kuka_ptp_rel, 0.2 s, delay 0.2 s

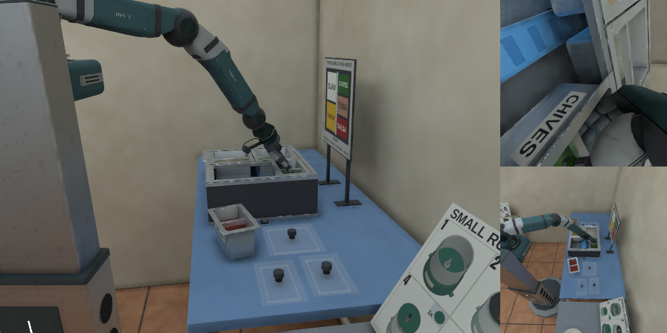R joints 51 90 56 -4 -69, 483 -556 914, -22 -61 -76, 96 1 -29, 26, tips 15 26 124, 22 66 124, 7 68 125. Torso joints 935. Base. Camera -769 -497 1326, 95 6 -30, 5 -100 -4

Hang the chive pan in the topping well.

PTP_REL {A1 0.11, A2 -4.14, A3 4.53, A4 -0.44, A5 -0.07}
GRIP(33.8)
SET_thumb({thumb_x 0.0, thumb_y -2.1, thumb_z 0.0})
SET_index({index_x 0.0, index_y 0.9, index_z 0.2})
SET_middle({middle_x 0.0, middle_y 1.1, middle_z 0.0})
